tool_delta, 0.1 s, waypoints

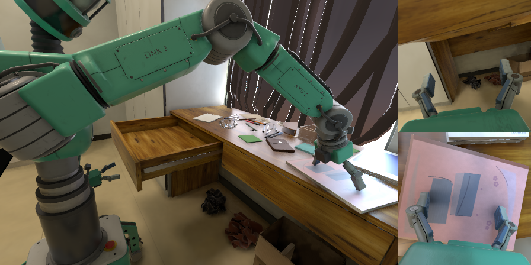R 432 296 480, 46 88 15, 30 0 -95, 116. L -407 531 834, 84 -14 53, 54 0 -84, 116. Base. Camera 1071, 1 34 94, 100 -4 0

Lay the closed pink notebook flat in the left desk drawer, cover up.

R479501496500498500500 L500500500500501500500 B500500500
